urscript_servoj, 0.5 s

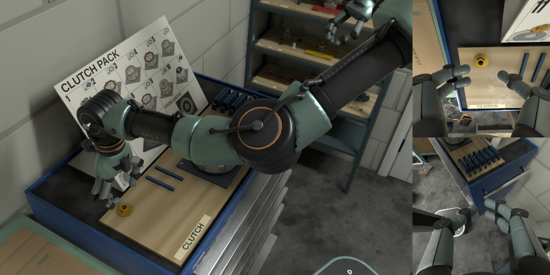R joints 13 13 102 59 -100 24, 490 -137 171, 9 70 -71, 99 -13 0, 12, tips 0 -15 145, 12 14 147, -12 14 146. L joints 10 56 60 57 -83 85, 405 655 69, 0 -1 -100, 33 -94 1, 44, tips 0 37 137, 12 -25 131, -12 -24 131. Torso joints 943. Base. Camera -171 842 757, 60 -44 -67, -59 -81 1
servoj([0.2197, 0.2313, 1.7838, 1.0288, -1.7479, 0.4258]) # right
rq_move(231) # right
set_thumb([0.000, -0.015, 0.145]) # right
set_index([0.012, 0.014, 0.147]) # right
set_middle([-0.012, 0.014, 0.146]) # right
servoj([0.1664, 0.9835, 1.0545, 0.9874, -1.4461, 1.4836]) # left
rq_move(165) # left
set_thumb([0.000, 0.037, 0.137]) # left
set_index([0.012, -0.025, 0.131]) # left
set_middle([-0.012, -0.024, 0.131]) # left
set_torso([0.943])
set_base([0.000, 0.000, 0.0000])

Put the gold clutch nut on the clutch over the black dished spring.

servoj([0.2149, 0.9202, 0.9534, 0.9113, -1.3980, 1.4248]) # left
rq_move(197) # left
set_thumb([0.000, 0.024, 0.130]) # left
set_index([0.012, -0.023, 0.131]) # left
set_middle([-0.012, -0.022, 0.130]) # left
set_base([0.000, 0.000, -0.0004])
